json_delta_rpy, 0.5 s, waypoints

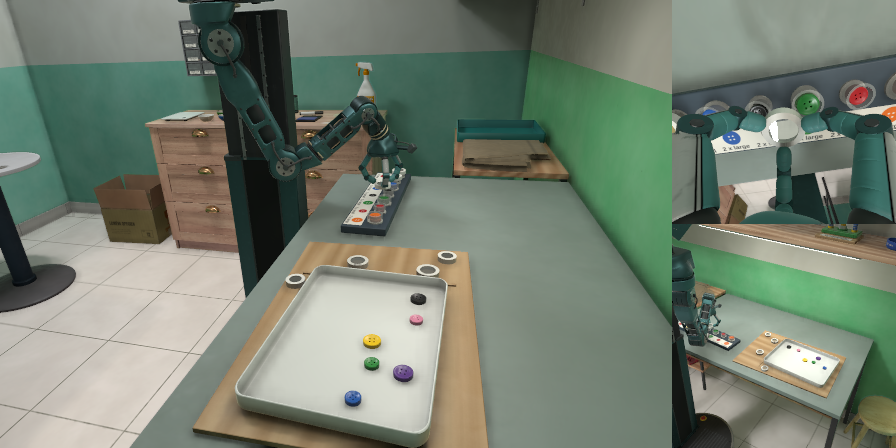R -96 381 76, 1 -1 -100, 71 -71 1, 43, tips 0 -31 137, 26 15 137, -24 14 137. Base. Camera 1164 508 509, -89 -20 -41, -20 98 -4

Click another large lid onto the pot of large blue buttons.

{"arm": {"position": {"x": -90.7, "y": 20.8, "z": -3.6}, "rotation": {"roll": 0.3, "pitch": 0.6, "yaw": 1.8}, "grip": 0.19, "thumb": {"thumb_x": 0.0, "thumb_y": 7.0, "thumb_z": -3.1}, "index": {"index_x": -10.0, "index_y": -6.0, "index_z": -5.0}, "middle": {"middle_x": 11.0, "middle_y": -6.0, "middle_z": -6.0}}}
